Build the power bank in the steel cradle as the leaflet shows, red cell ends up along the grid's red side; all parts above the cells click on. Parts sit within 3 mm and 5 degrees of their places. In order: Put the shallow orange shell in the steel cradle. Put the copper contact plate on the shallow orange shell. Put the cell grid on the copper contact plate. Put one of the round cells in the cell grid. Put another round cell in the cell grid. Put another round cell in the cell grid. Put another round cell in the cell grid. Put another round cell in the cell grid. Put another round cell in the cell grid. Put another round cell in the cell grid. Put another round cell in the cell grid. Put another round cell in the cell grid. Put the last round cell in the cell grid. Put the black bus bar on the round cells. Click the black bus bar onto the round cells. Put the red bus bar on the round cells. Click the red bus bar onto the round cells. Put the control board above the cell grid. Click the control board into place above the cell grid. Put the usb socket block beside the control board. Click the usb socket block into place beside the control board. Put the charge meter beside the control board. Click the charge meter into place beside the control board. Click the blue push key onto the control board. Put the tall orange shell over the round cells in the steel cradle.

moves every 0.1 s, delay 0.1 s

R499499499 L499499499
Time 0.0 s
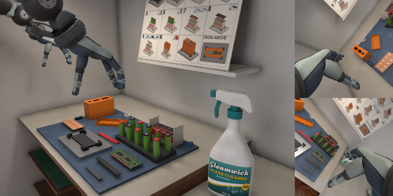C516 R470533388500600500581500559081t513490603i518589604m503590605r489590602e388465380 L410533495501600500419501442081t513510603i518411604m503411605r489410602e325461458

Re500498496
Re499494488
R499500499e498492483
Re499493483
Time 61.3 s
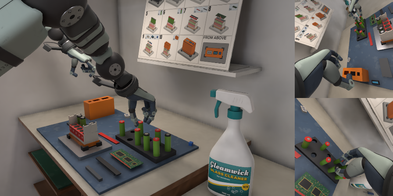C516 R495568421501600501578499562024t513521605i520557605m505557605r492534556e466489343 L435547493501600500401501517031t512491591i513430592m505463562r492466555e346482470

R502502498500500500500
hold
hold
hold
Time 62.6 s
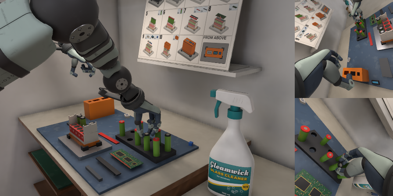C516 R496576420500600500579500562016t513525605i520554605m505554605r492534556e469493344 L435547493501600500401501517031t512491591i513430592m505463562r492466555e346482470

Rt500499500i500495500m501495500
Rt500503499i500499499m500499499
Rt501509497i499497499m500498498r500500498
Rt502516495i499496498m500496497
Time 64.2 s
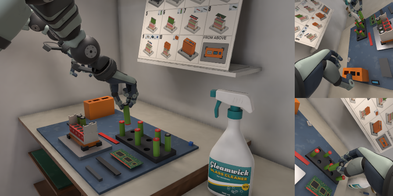C516 R476554426509599508578488562011t513528604i520551606m505551605r492535549e455478347 L435547493501600500401501517031t512491591i513430592m505463562r492466555e346482470

R455492509504500496500
R455493509504500496500r500501499
R456494509503500497500
R461496508502500497500
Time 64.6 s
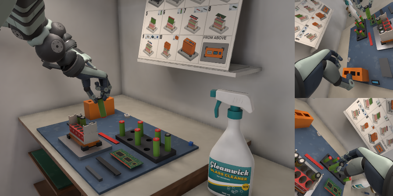C516 R456550432515598513577481561011t513528604i520551606m505551605r492536547e443473357 L435547493501600500401501517031t512491591i513430592m505463562r492466555e346482470

R469499506502500497500
R479504503
R488506501501500499500
R495504499501500500500
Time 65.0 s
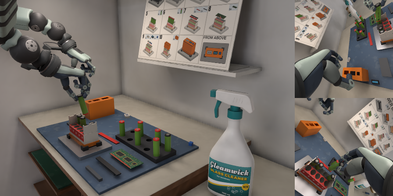C516 R444551435518597515576477561011t513528604i520551606m505551605r492536547e435472363 L435547493501600500401501517031t512491591i513430592m505463562r492466555e347482470

hold
hold
R499509500501500499500
R500519501502500499500
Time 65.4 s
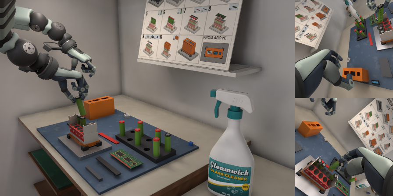C516 R443552436518597516576476560011t513528604i520551606m505551605r492536547e434473365 L435547493501600500401501517031t512491591i513430592m505463562r492466555e347482470

R502520502502500499500
R503516502e505512512
R502512500
R501508498
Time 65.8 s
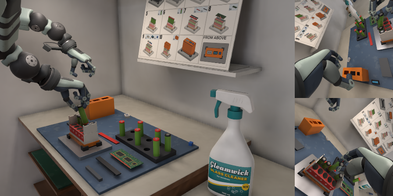C516 R444560437519597518576474560011t513528604i520551606m505551605r492536547e435476369 L435547493501600500401501517031t512491591i513430592m505463562r492466555e346482470

R498504497
R497501496500500501500
R499499498497500504500
R504499502493500508500
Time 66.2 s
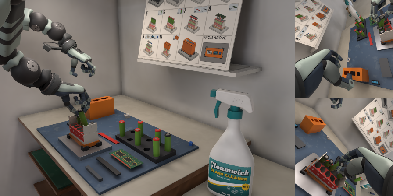C516 R443563436518597517576475560011t513528604i520551606m505551605r492536547e437478370 L435547493501600500401501517031t512491591i513430592m505463562r492466555e346482470

R507500504491500510500
R507501504492499510500
R505503503495500507500
R503505501498500503500
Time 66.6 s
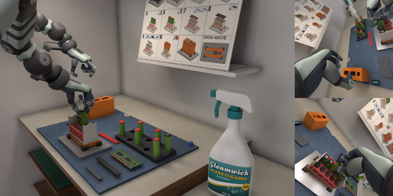C516 R446563438505600507578492562011t513528604i520551606m505551605r492536547e442479367 L435547493501600500401501517031t512491591i513430592m505463562r492466555e346482470

R500503500499500501500
R500500499
hold
hold
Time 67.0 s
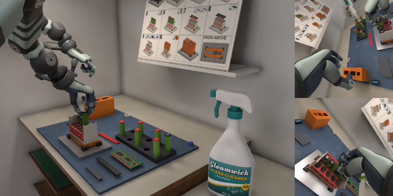C516 R447565439502600504578496562011t513528604i520551606m505551605r492536547e443480368 L435547493501600500401501517031t512491591i513430592m505463562r492466555e346482470

hold
R499508499
R499516499t500510497i499495498m500495499
R500515499t500503499i500498499m500498499
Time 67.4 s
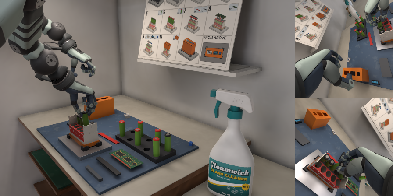C516 R446567438502600504578496562011t513528604i520551606m505551605r492536547e444482370 L435547493501600500401501517031t512491591i513430592m505463562r492466555e346482470

R501510498t500499500i500501500m500501500
hold
Rt500499500i500501500m500501500
R499496499i500501500m500501500
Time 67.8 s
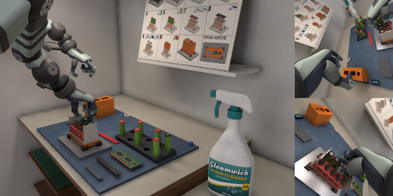C516 R447571438502600504578496562014t513526605i520552606m505553605r492536547e444483371 L435547493501600500401501517031t512491591i513430592m505463562r492466555e346482470

R500492499t500498500i500503500m500503500
R503485498
R508479496i500501500m500501500
R522481492t500496500i500503500m500503500r500499504
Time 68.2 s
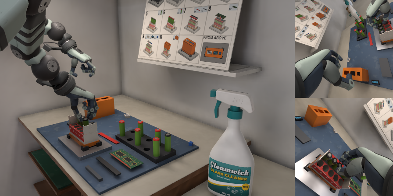C516 R448567438502600504578496562018t512524605i520555606m505555605r492536547e444480367 L435547493501600500401501517031t512491591i513430592m505463562r492466555e346482470

R537489488499500500500t500497500r500498505
R544497487r500498506
R545502487r500499505e526509480
R544504487
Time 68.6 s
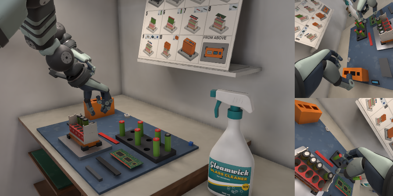C516 R464563433502600503578497562024t512521605i520557606m505558605r492534552e454481357 L435547493501600500401501517031t512491591i513430592m505463562r492466555e346482470

R543505487500500500500r500500502
R543505487
R543505487499500500500
R544505487
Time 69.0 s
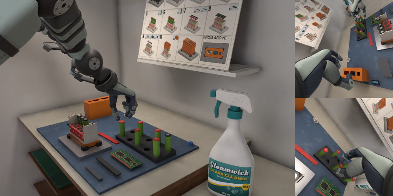C516 R481565428502600503578497562024t512521605i520558606m505558605r492534555e460485351 L435547493501600500401501517031t512491591i513430592m505463562r492466555e346482470

R544505487500500501500
R544505487
R542505488500500500500
R533504490
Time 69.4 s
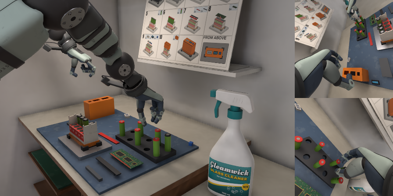C516 R501568422501600501579499562024t512521605i520558606m505558605r492534555e466489344 L435547493501600500401501517031t512491591i513430592m505463562r492466555e346482470

R523502492
R511501495
R503499498500500500500
hold
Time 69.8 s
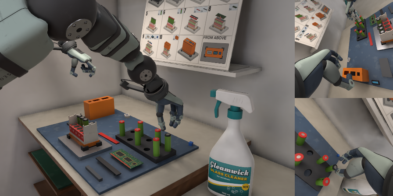C516 R512570419501600501579499562024t512521605i520558606m505558605r492534555e469492342 L435547493501600501401501517031t512491591i513430592m505463562r492466555e346482470

hold
hold
hold
R499504499
R498509499
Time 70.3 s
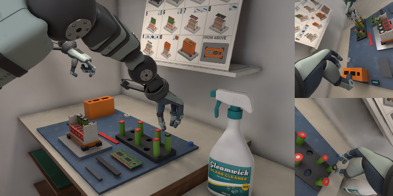C516 R512570419501600501579499562024t512521605i520558606m505558605r492534555e469493343 L435547493501600500401501517031t512491591i513430592m505463562r492466555e346482470

R498512499e505510503
R499512499t500502500i500497500m500498500
R500510498t500505500i500494500m500495500
R500508498t500505500m500495500
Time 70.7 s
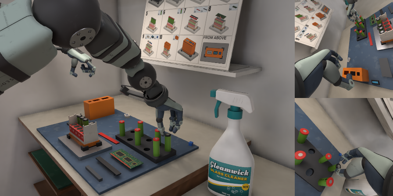C516 R512575419501600501579499562022t512522605i520556606m505557605r492534555e470496343 L435547493501600500401501517031t512491591i513430592m505463562r492466555e346482470

R499506499t500505500i500494500m500495500
R499503499t500505500i500494500m500495500
Rt500500499i500494500m500495500
Rt501504499i499498499m500499499
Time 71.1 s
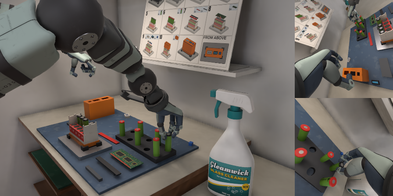C516 R512577419501600501579499562013t512525605i521550606m505552606r492534555e471497343 L435547493501600501401501517031t512491591i513430592m505463562r492466555e346482470

Rt501511497i499497498m500497498r500500499
Rt502517495i498496497m499496497r500500497
R500499499i499494498
R499494499i499492497m500493497
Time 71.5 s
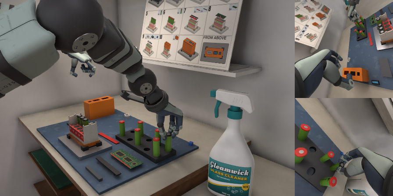C516 R512577418501600501579499562011t513527604i520550605m505551605r492534553e471497343 L435547493501600500401501517031t512491591i513430592m505463562r492466555e346482470

R499487499r500500498
R496478500i498492497r500500498
R491472500501500498500r500500498
R477470502502500497500
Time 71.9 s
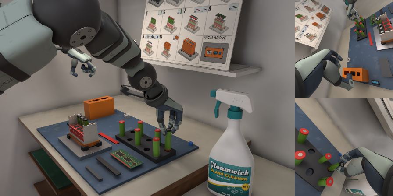C516 R511572419501600501579499562011t513527604i521550605m506551605r492534551e469494343 L435547493501600500401501517031t512491591i513430592m505463562r492466555e346482470

R464470504503500497500r500500498
R455476506503500496500
R451483506503500496500
R449488507503500497500r500501499e486486509
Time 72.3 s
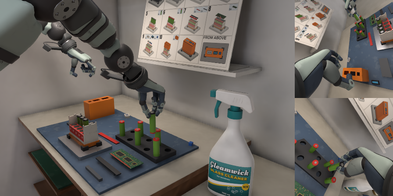C516 R497560422506600505578492562011t513527604i520550605m506551605r492534549e463485341 L435547493501600500401501517031t512491591i513430592m505463562r492466555e346482470

R450489507503500497500
R450489506504500496500
R449489506504500496500
R449489507503500497500r500501499
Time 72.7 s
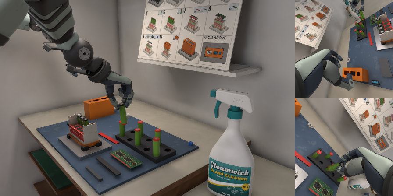C516 R472554427513599511577483561011t513527604i520550605m506551605r492535548e452476349 L435547493501600500401501517031t512491591i513430592m505463562r492466555e346482470

R450490506503500497500
R457494505503500497500
R466498504502500497500
R476502502
